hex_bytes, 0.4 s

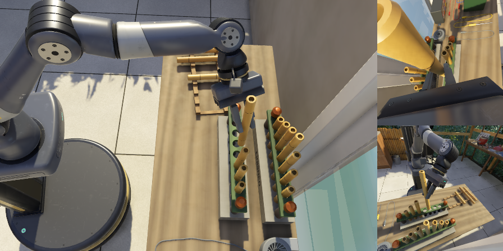R 158 639 324, 30 76 -58, -94 11 -33, 21. Base. Camera 903, 3 89 45, 100 -3 0

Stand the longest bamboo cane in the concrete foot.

85A8408FF7807F86B4FFF800800800
